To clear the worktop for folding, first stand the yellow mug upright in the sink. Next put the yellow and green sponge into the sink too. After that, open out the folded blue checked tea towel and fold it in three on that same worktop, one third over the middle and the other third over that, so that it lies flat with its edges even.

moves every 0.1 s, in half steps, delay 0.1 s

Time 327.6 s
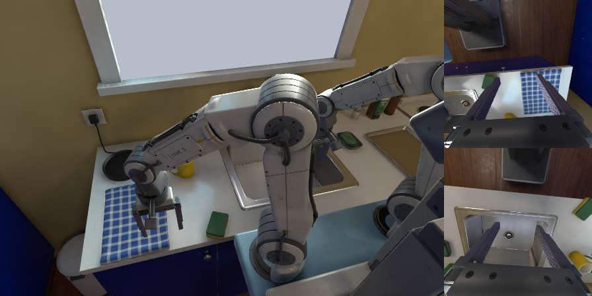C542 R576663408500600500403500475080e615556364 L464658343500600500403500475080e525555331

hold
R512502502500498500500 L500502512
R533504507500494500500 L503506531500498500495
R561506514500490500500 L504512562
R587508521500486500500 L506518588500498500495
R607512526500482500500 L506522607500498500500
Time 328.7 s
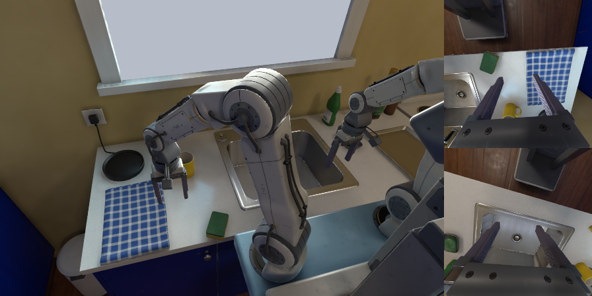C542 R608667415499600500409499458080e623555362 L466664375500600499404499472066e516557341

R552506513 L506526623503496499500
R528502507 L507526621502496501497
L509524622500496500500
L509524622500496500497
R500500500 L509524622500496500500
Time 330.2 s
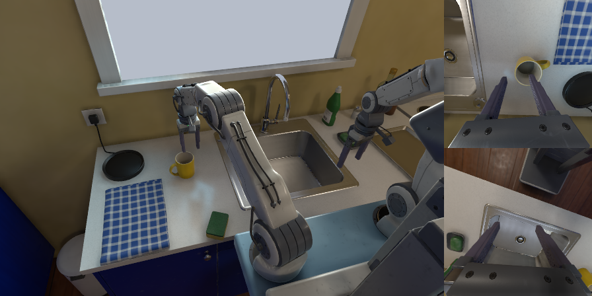C542 R617668418500600500411500454080e624555363 L471685452500600499407500464049e503594390

L500522504502500501500
hold
L500502500
hold
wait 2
L503514499
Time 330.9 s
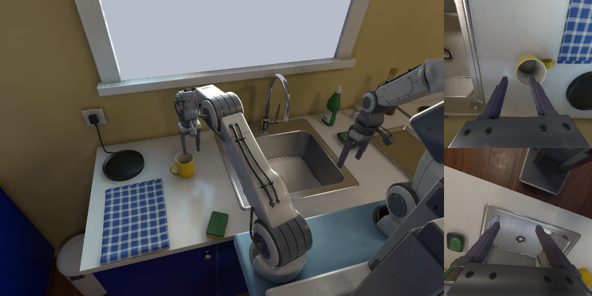C542 R617668418500600500411500454080e624555363 L471689453500600500407500464046e503597393

L504532500
L507550499
L504558500
L503556499
L500548500
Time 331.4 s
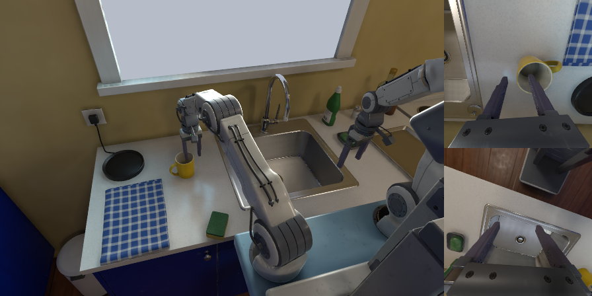C542 R617668417500600500411500454080e624555363 L472697453500600500407500464046e502600394

L500530500
hold
hold
hold
L500500500500500500460
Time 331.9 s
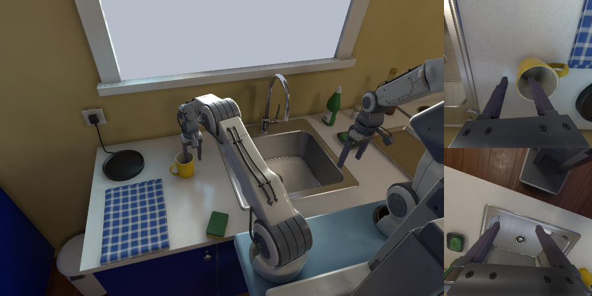C542 R617668417500600500411500454080e624555363 L472702453500600500407500464046e502603396

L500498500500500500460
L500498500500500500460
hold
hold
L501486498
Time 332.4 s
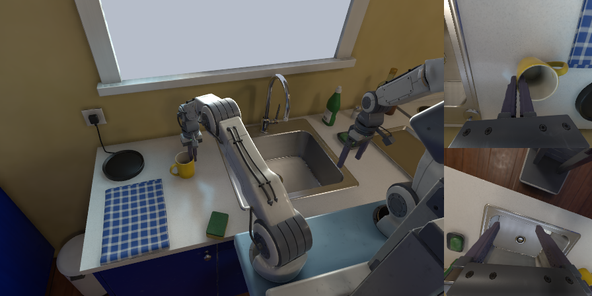C542 R617668417500600500411500454080e624555363 L472702453499600500407499464005e502603396

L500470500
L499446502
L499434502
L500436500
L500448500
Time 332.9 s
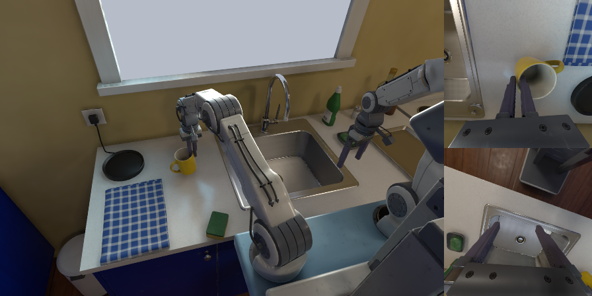C542 R617668418500600500411500454080e624555363 L472694453500600500407500463011e502600394

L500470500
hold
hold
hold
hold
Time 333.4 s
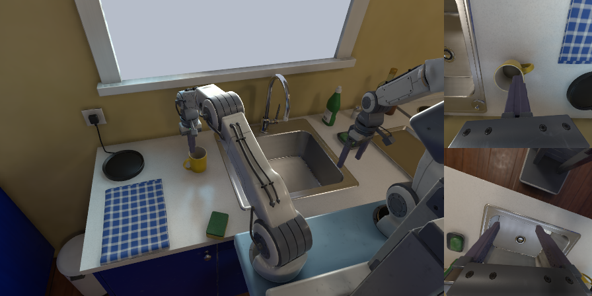C542 R617668417500600500411500454080e624555363 L472688453500600500407500464000e503597393

hold
L502498501500500500510
L512492507
L525486516500500500526
L547490531
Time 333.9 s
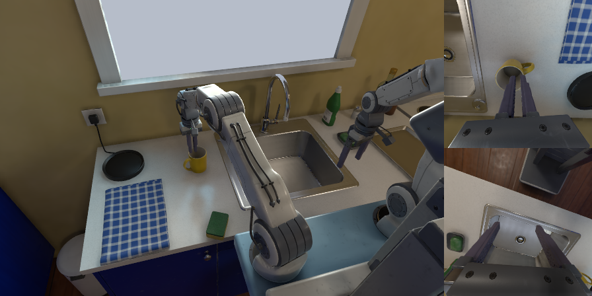C542 R617668417500600500411500454080e624555363 L473688454500600500407500464024e503597393

L563500540500500500510
L562520537
L548538529
L525554516
L511564509
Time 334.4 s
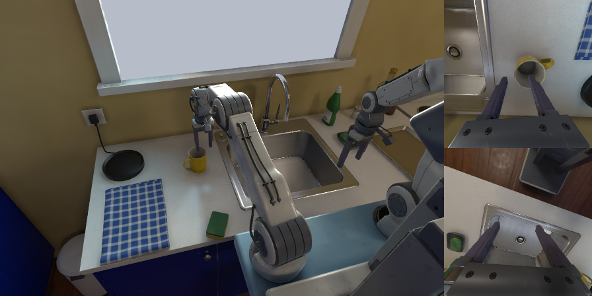C542 R617668417500600500411500454080e624555363 L484691461500600500407500463047e509599397

L503560502
L500552500
L500532500
L498516499
hold
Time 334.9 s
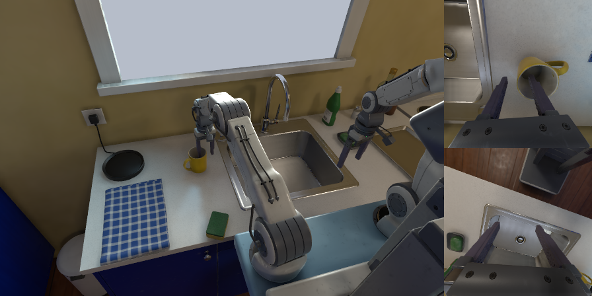C542 R617668418500600500411500454080e624555363 L485702461500600500407500464047e509606400

hold
L500500500
L500500500500500500460
L500500500500500500460
L500500500500500500474
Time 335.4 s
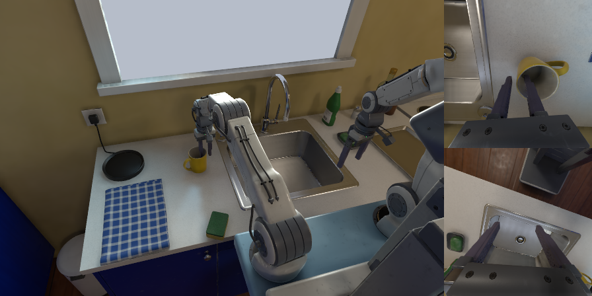C542 R617668417500600500411500454080e624555363 L485702461500600500407500463011e509606400

hold
hold
hold
L503498499
L503486499
L502470501
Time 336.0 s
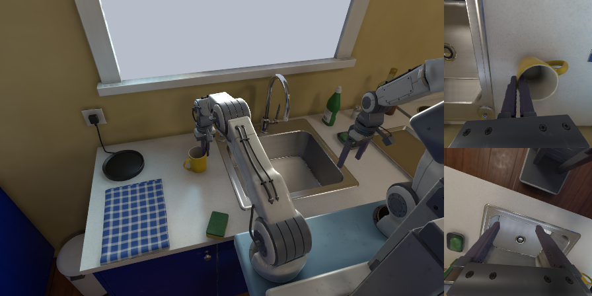C542 R617668417500600500411500454080e624555363 L485702461499600500407499464005e509606400

L497446501
L497434501
L500436500
L500448500
L500468500
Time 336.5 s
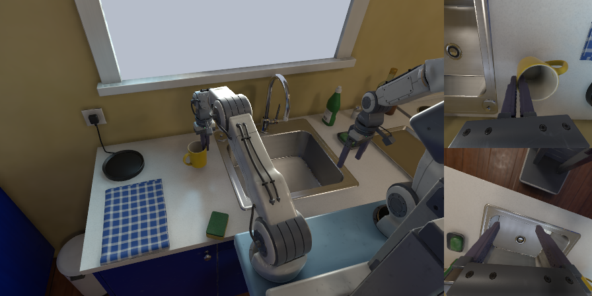C542 R617668418500600500411500454080e624555363 L485693461500600500407500463005e509601398

hold
L500494500
hold
hold
L523498499499506502500
L549500498499514502500
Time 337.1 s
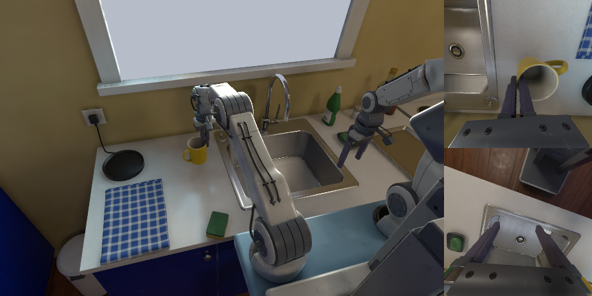C542 R617668418500600500411500454080e624555363 L485689461500600500407500463005e510599397

L583500499499524502500
L607502498500532500500
L623502498500536500500
L633502497500538500500
L634502498498538499500
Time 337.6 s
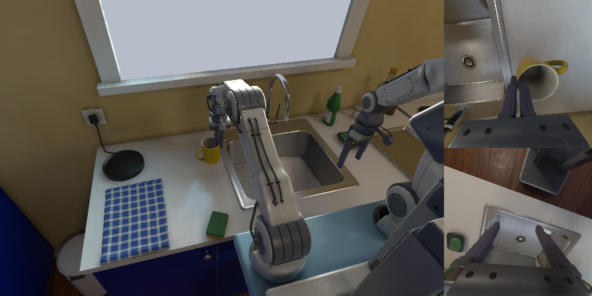C542 R617668418500600500411500454080e624555363 L503689461500600500402500481005e519594397

L634502498498538499500
L633502497500540500500
L633504497500540500500
L627514498500540500500
L620532499499540502500
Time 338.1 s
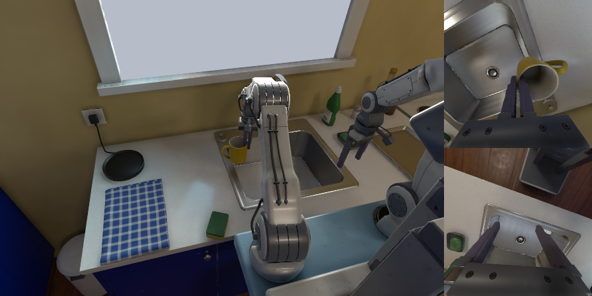C542 R617668417500600500411500454080e624555363 L532690461500600500401500511005e534590397

L599560499500532500500
L579586499500520500500
L547610499
L523622499
L507628499
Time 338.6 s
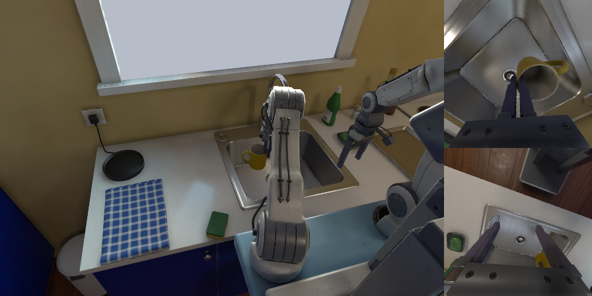C542 R617668418500600500411500454080e624555363 L553705460500600499405500531005e545599401

L501630498502500501500
L498626499
L498614499
L500590500
L500566500
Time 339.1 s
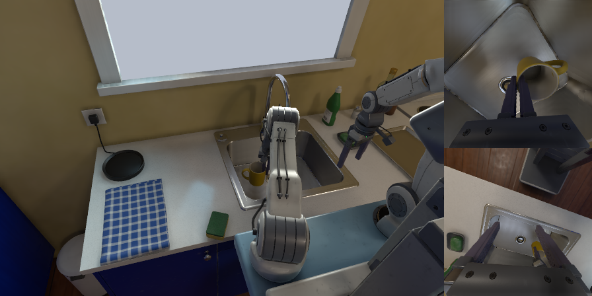C542 R617668418500600500411500454080e624555363 L554733460500600500405500532005e547619408

L500546500
L500536500500500500533
L500522500
hold
hold
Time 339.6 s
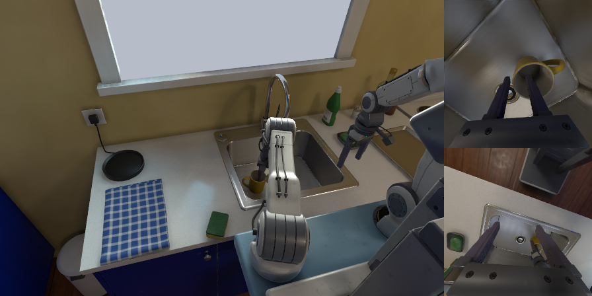C542 R617668417500600500411500454080e624555363 L554744460500600500405500532038e547628410

hold
hold
L498478499
L500452500
L500416500
L500394500
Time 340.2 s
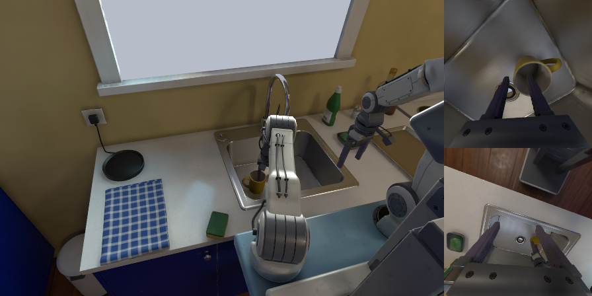C542 R617668417500600500411500454080e624555363 L554740460500600500405500532038e547626409

L500376500
L497370498
L487372490
L472382477500494500500
L447406459500482500500
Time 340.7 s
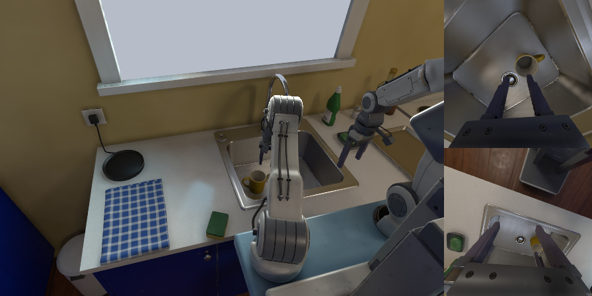C542 R617668418500600500411500454080e624555363 L553713460500600500405500532038e546605404

L426432444500470500500
L409458430498462499500
L401472423497460501500
L396480421497460501500
L396482421499460502500
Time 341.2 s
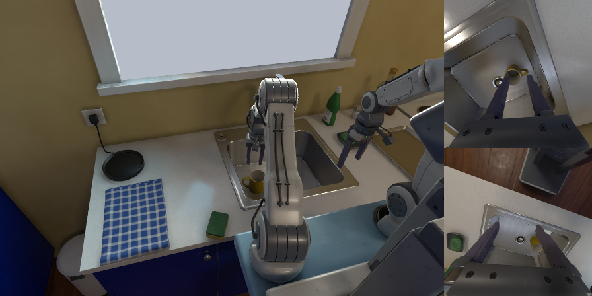C542 R617668417500600500411500454080e624555363 L535700446500600500400500508038e537587394

L396484421500460500500
L396484421500460500500
L396484421500462500500
L396482421499462502500
L396482421499462502500
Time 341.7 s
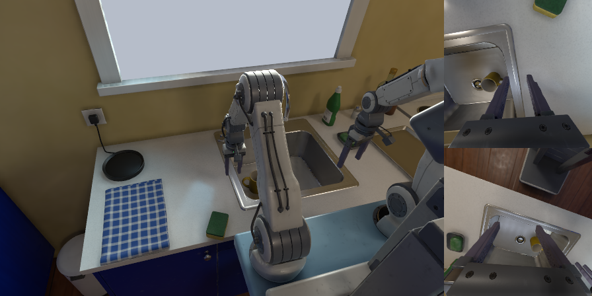C542 R617668417500600500411500454080e624555363 L512697429501600501403501478038e524577384

R497500498 L396482421499460502500
R479506493500504500500 L396484421499460502500
R457512487500508500500 L397482422500460500500
R426522477500512500500 L396484421498462499500
R402528470500514500500 L396482421498462499500
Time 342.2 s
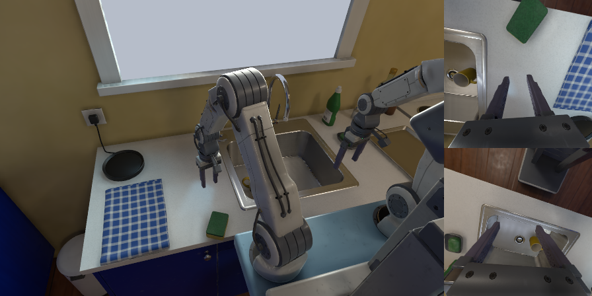C542 R612669416500600500410500456080e624555364 L489693411500600501414501449038e512572373

R387534464500518500500 L396484421497462501500
R380534465500518500500 L395482422499460502500
R378536464499520502500 L395482422499460502500
R376536463501520503500 L396482421499460502500
R376536463501520503500 L396484421499462502500
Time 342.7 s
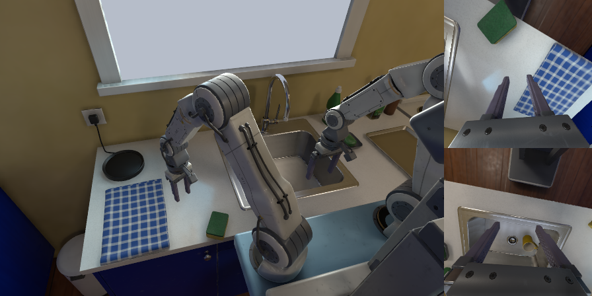C542 R587676409501600500405501469080e615557369 L465689394501600500433501426038e501570362

R376534463501520503500 L397484422499462502500
R376534463499520502500 L396484421500460500500
R376536463499520502500 L396482421500460500500
R376536463499520502500 L396482421500460500500
R376536463499520502500 L396484421497462501500
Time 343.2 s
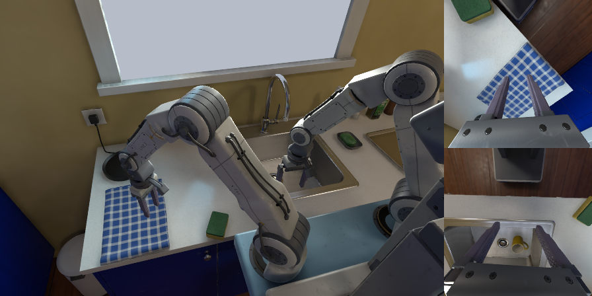C542 R560684400501600500401501483080e598562373 L442685376501600501458501409038e491572352

R376536463499518502500 L396484421497462501500
R376536463501518503500 L397484422499462502500
R376536463501520503500 L399482423499462502500
R376534463501520503500 L403484427499464502500
R378534464499520502500 L418486438500470500500
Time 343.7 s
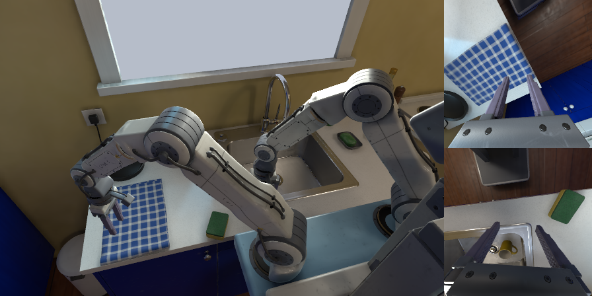C542 R533692392500600501400500498080e579572373 L419682359500600500486500401038e480578344

R378536464499518502500 L439490454500476500500
R381536463500518500500 L465494473
R386534466500518500500
R406528472499516502500
R429520479499512502500
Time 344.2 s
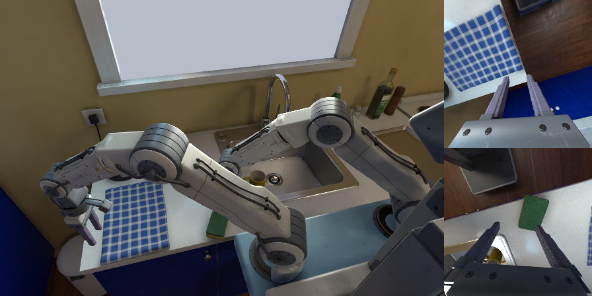C542 R507700384501600500401501513080e562588369 L409680351500600500499500400038e474584340

R459512486
hold
hold
hold
R500500500502492501500
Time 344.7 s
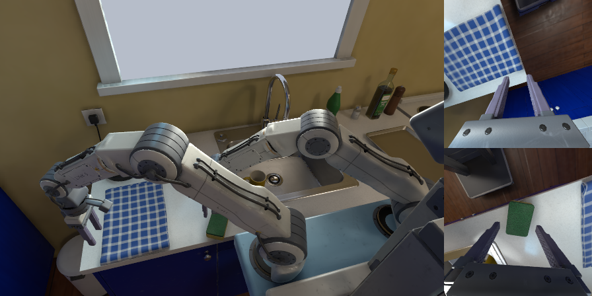C542 R500702382501600500401501517080e557595368 L409680352500600500499500400038e474584340

R499500502502484501500
R500500500500472500500
R500500500500464500500
R500502500500458500500
R498502499500456500500
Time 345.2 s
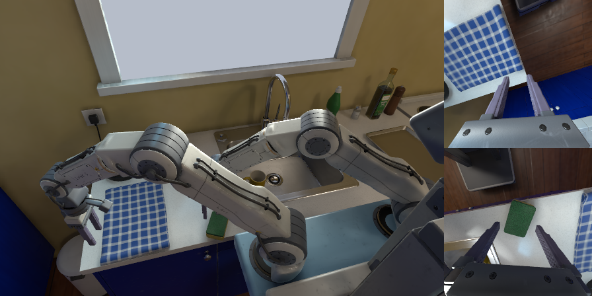C542 R500702382500600500400500499080e557595368 L409680352500600500499500400038e474584340

R498502499500454500500 L501500498500498500500
R498502499500454500500
R501502498500454500500
R501502498500454500500 L500498500
R500502500500454500500
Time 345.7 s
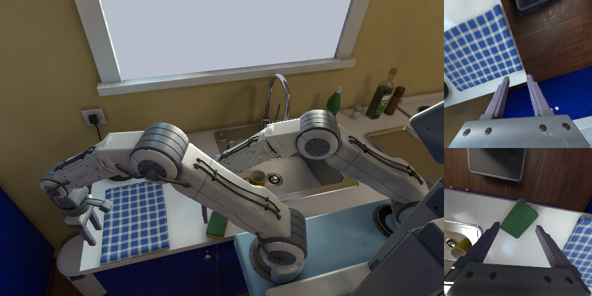C542 R499703382500600500406500465080e557595368 L409680351500600500500500400038e474584340

R498502499500454500500
R498504499500456500500
R498502499500456500500
R500502500500454500500 L500500500
R500502500500454500500
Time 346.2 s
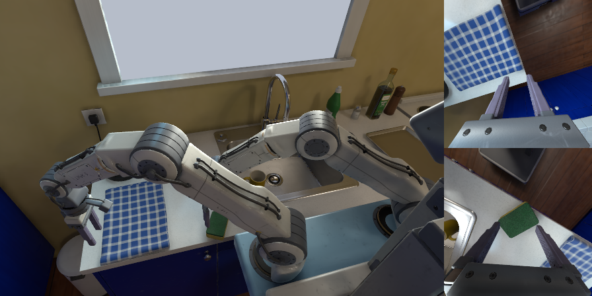C542 R499703382500600500424500435080e556595368 L409680351500600500500500400038e474584340

R500502500500454500500
R498502499500456500500
R499502497500456500500
R499502497500454500500
R501502498500454500500
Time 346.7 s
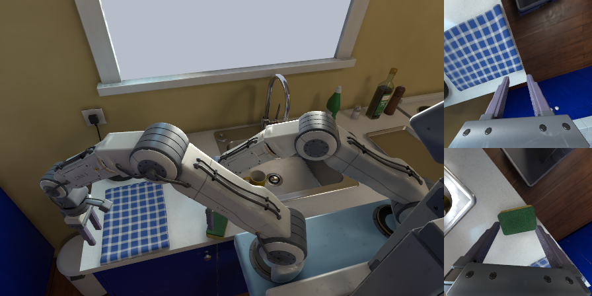C542 R499704381500600500451500413080e556596368 L409680351500600500500500400038e474584340

R500504500500454500500
R500504500500454500500
R498502499500454500500
R498502499500456500500
R500502500500456500500
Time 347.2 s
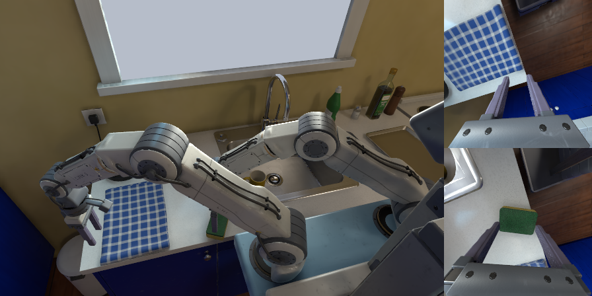C542 R499705381500600500485500401080e556596368 L409680351500600500500500400038e474584340

R500502500500454500500
R501502498500454500500
R501502498500454500500
R501504498500456500500
R500504500500456500500
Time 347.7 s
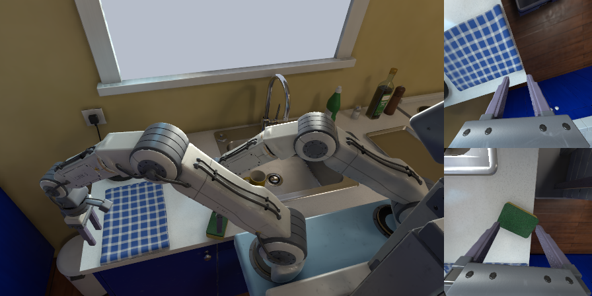C542 R499705381500600500519500402080e556597368 L409680351500600500500500400038e474584340

R498502499501454498500
R498502499500454500500
R498502499500454500500
R500502500500456500500
R500502500500456500500
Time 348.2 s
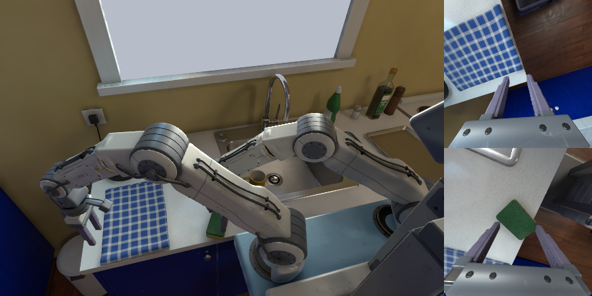C542 R499706381500600500552500415080e555597368 L409680351500600500500500400038e474584340

R500502500500454500500
R498502499500454500500
R500502500500454500500
R500502500500454500500
R500502500500454500500
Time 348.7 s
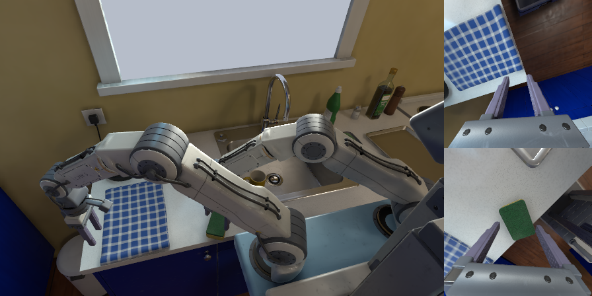C542 R498706381500600500578500438080e555598368 L409680351500600500500500400038e474584340

R500502500500456500500
R499502497500456500500
R499504497500456500500
R499516497500464500500
R498530499500474500500
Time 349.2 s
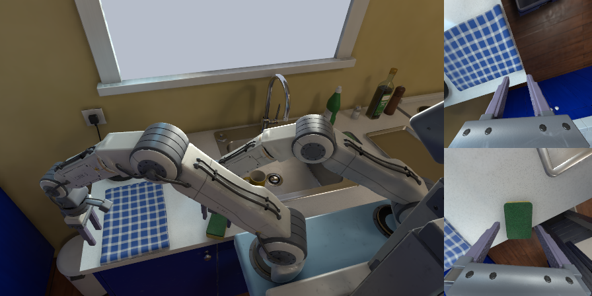C542 R498707381500600500595500468080e555598368 L409680351500600500500500400038e474584340

R498546499
R500550500
R500538500
hold
hold
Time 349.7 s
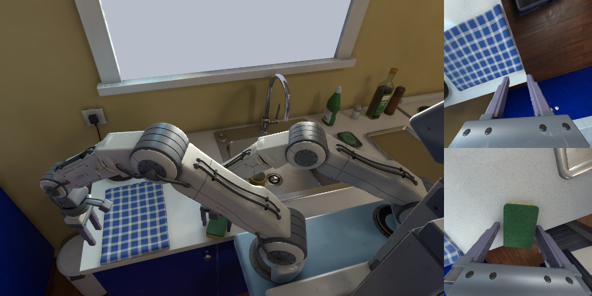C542 R498716381500600500597500476080e552604368 L409680351500600500500500400038e474584340

hold
hold
R500500500500500500470
hold
hold
hold
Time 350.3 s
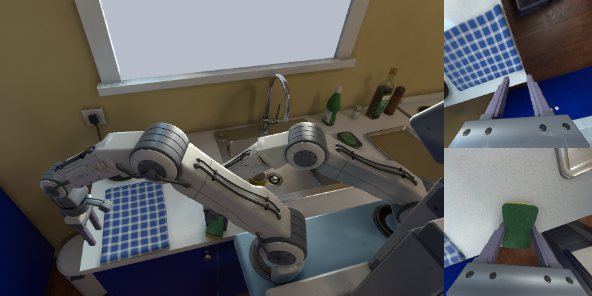C542 R498716381500600500597500475052e552604368 L409680351500600500500500400038e474584340

R500488500
R500466500
R500446500
R501438498
R501448498
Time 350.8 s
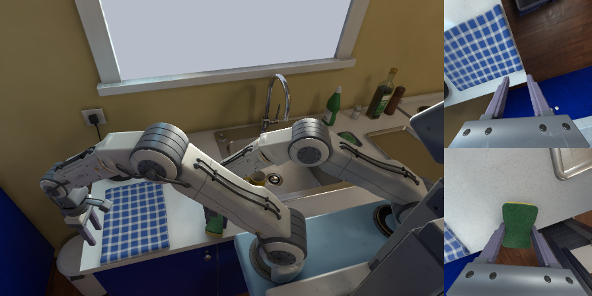C542 R498710381500600500597500475051e553601368 L409680351500600500500500400038e474584340

hold
R500488500
hold
hold
hold
R519500515500504500500
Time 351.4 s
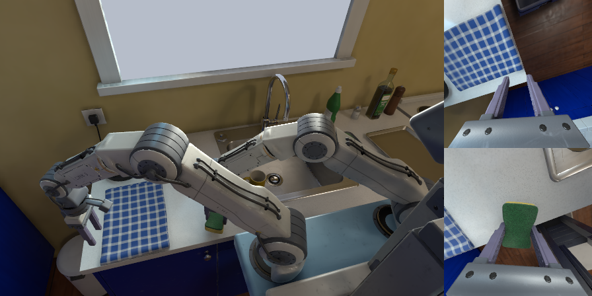C542 R498705380500600500597500475051e555597367 L409680351500600500500500400038e474584340

R538500531500508500500
R564500554500512500500
R581498568500516500500
R595498581500520500500
R600498584500520500500
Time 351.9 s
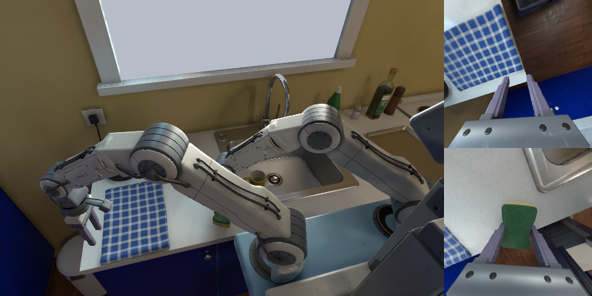C542 R507705388500600500595500469051e560592372 L409680351500600500500500400038e474584340

R602500585500520500500
R602500585501520498500
R602500585501520498500
R601498586501522498500
R602498587500522500500
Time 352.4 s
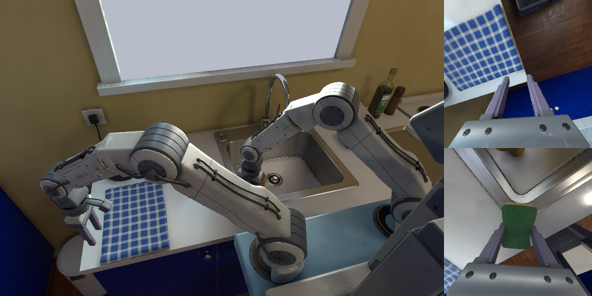C542 R529705407500600500589500455051e570585383 L409680351500600500500500400038e474584340

R603498586500522500500
R602500585500520500500
R602500585501520498500
R601500586501520498500
R602500585501520498500
